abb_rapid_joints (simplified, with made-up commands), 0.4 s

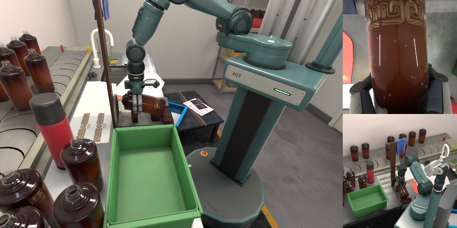R joints 78 -46 60 95 1 25 -89, 384 -320 74, 0 0 -100, 55 83 0, 56, tips 0 -37 121, 10 34 123, -10 33 122. Torso joints 680. Camera 746 191 492, -61 -54 -58, -70 71 8
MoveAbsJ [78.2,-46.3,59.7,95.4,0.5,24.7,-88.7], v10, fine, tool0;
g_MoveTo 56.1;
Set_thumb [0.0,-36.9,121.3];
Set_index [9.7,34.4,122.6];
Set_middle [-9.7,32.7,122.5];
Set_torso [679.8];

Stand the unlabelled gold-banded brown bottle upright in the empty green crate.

MoveAbsJ [80.3,-49.7,49.4,103.6,-0.5,24.4,-87.4], v150, fine, tool0;
g_MoveTo 40.3;
Set_thumb [0.0,-3.9,112.3];
Set_index [9.7,2.9,114.9];
Set_middle [-9.7,2.3,114.8];
